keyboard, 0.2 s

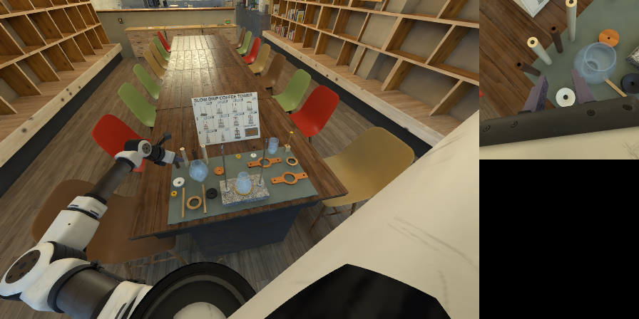R -301 570 554, 23 80 56, 93 0 -38, 40. Base. Head -32 46. Camera 1463, 0 72 69, 100 0 0

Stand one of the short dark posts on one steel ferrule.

> a26 f1 w39 i3 e2 l1
